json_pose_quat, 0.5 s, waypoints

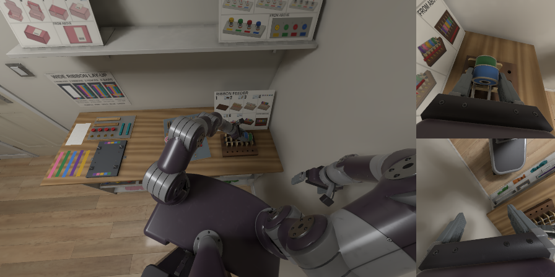R 277 -319 307, 0 0 -100, 0 100 0, 94. L 572 -27 95, 31 -70 -64, -91 -41 1, 54. Base. Head 21 59. Camera 6 23 913, 48 19 -86, 36 -93 0
{"right": {"position": [0.277, -0.319, 0.307], "rotation": [0.001, 0.000, -1.000, 0.000], "gripper": 0.094}, "left": {"position": [0.572, -0.027, 0.095], "rotation": [0.232, 0.762, -0.490, 0.353], "gripper": 0.054}, "base": [0.000, 0.000, 0.000], "head": [0.367, 1.031]}

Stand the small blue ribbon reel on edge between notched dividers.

{"right": {"position": [0.276, -0.319, 0.307]}, "left": {"position": [0.572, -0.027, 0.077], "rotation": [0.231, 0.763, -0.490, 0.354], "gripper": 0.045}}
